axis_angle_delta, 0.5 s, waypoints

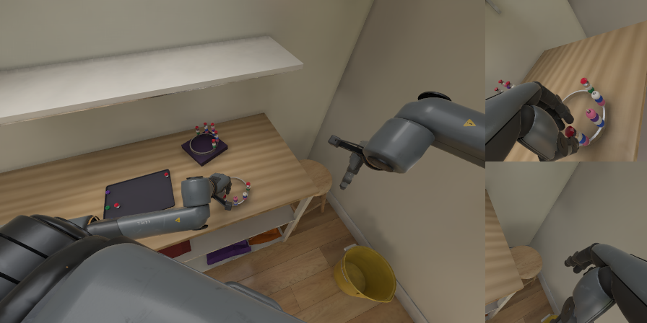R 519 -144 1074, 0 0 -100, 96 -28 0, 96, tips 17 -13 122, 29 106 123, 6 107 125, -18 107 121. L 411 219 873, 0 -1 -100, -100 -4 0, 20, tips 17 -28 124, 25 -66 125, 6 -65 124, -13 -40 66. Camera 120 28 1500, 58 23 -78, 36 -93 0

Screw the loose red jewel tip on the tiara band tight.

right position: 0.1 0.0 0.0
left position: 0.0 0.0 -0.6; rotation: 0.01 0.00 1.00 60.0; gripper: 2.0; thumb: 0.0 -0.1 0.0; index: 0.0 0.0 0.0; middle: 0.0 0.1 0.1; ring: 0.0 0.0 0.0
